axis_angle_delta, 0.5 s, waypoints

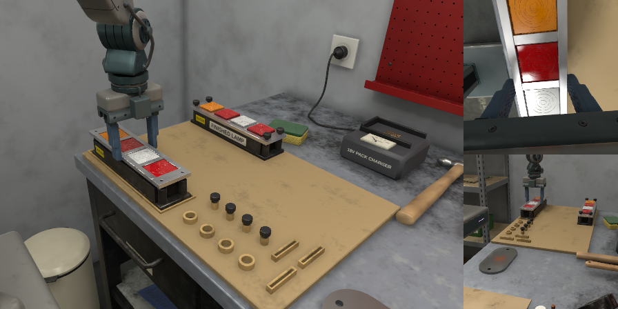R 405 278 72, 1 -1 -100, 100 2 1, 67. Base. Camera 110 -321 415, 60 65 -48, 75 -66 5

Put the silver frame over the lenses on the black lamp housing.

position: 0.0 0.0 -0.7; gripper: 5.7
base: 0.0 0.0 0.0
